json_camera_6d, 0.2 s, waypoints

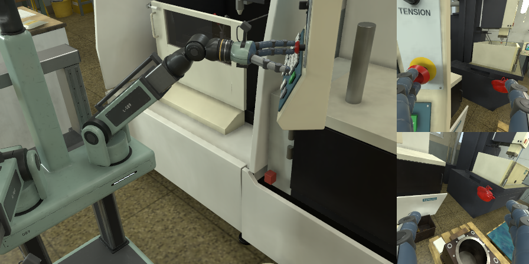R -198 316 717, 99 10 9, 7 24 -97, 126, tips 0 -75 146, 12 74 147, -12 74 147. L 233 -195 986, 96 16 -24, -29 54 -79, 126, tips 0 75 145, 12 -76 146, -12 -74 146. Camera 1731, -6 -84 -54
{"right": {"position": [-0.198, 0.316, 0.717], "rotation": [0.120, -0.965, -0.235, 0.067, 0.244, -0.967], "gripper": 0.126, "thumb": [0.000, -0.075, 0.146], "index": [0.012, 0.074, 0.147], "middle": [-0.012, 0.074, 0.147]}, "left": {"position": [0.233, -0.195, 0.986], "rotation": [0.000, -0.828, -0.561, -0.286, 0.537, -0.793], "gripper": 0.126, "thumb": [0.000, 0.075, 0.145], "index": [0.012, -0.076, 0.146], "middle": [-0.012, -0.074, 0.146]}}

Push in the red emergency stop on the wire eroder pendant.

{"right": {"position": [-0.197, 0.316, 0.717], "rotation": [0.122, -0.964, -0.235, 0.067, 0.244, -0.968], "gripper": 0.126, "thumb": [0.000, -0.075, 0.146], "index": [0.012, 0.074, 0.147], "middle": [-0.012, 0.074, 0.147]}, "left": {"position": [0.216, -0.196, 0.990], "rotation": [0.010, -0.821, -0.571, -0.309, 0.541, -0.782], "gripper": 0.126, "thumb": [0.000, 0.075, 0.145], "index": [0.012, -0.072, 0.148], "middle": [-0.012, -0.074, 0.147]}}
